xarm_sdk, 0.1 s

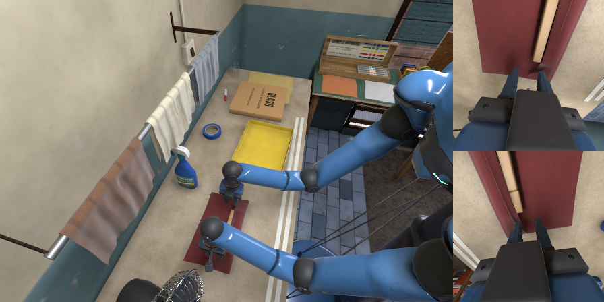R 576 -79 897, 1 0 -100, 100 -3 1, 30. L 582 158 898, 0 0 -100, -100 3 0, 40. Base. Camera 449 448 1845, 18 -64 -75, -97 -26 -1
right.set_servo_cartesian([575.9, -79.0, 896.6, 179.7, -0.2, 88.3])
right.set_gripper_position(273)
left.set_servo_cartesian([581.6, 157.9, 897.8, 179.9, 0.2, -91.9])
left.set_gripper_position(363)
base.move(0.0, 0.0, 0.0)

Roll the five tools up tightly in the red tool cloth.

right.set_servo_cartesian([561.0, -78.8, 895.4, 179.9, -0.2, 88.2])
left.set_servo_cartesian([565.7, 159.0, 895.3, 179.7, 0.2, -91.9])
base.move(0.2, -0.1, 0.0)
